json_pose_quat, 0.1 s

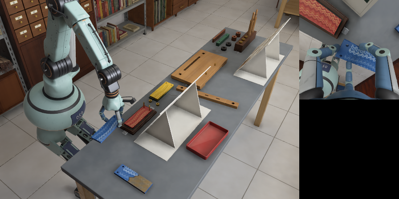R 339 -136 105, 1 -1 -100, -21 -98 0, 57, tips 0 -34 146, 32 18 147, -34 19 147. Base. Camera 812 -952 1004, -27 72 -64, 94 34 -1
{"arm": {"position": [0.339, -0.136, 0.105], "rotation": [0.003, 0.994, -0.106, 0.005], "gripper": 0.057, "thumb": [0.000, -0.034, 0.146], "index": [0.032, 0.018, 0.147], "middle": [-0.034, 0.019, 0.147]}, "base": [0.000, 0.000, 0.000]}

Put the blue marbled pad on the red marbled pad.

{"arm": {"position": [0.355, -0.077, 0.105], "rotation": [0.000, 0.993, -0.119, 0.001], "gripper": 0.043, "thumb": [0.000, -0.028, 0.144], "index": [0.020, 0.014, 0.144], "middle": [-0.021, 0.015, 0.144]}}
